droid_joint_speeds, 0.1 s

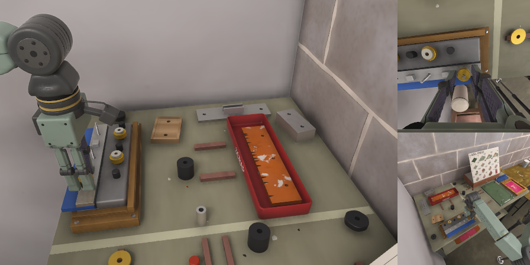R joints -53 110 81 110 68 91 3, 672 -41 81, 0 0 -100, -88 -48 0, 32. Torso joints 618. Base. Camera 391 -442 484, 71 39 -59, 47 -88 -3

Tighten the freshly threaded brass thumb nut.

[0.02, -0.18, -0.11, 0.02, 0.14, 0.16, -2.20, 0.73, 0.013, 0.000, 0.000, 0.00]
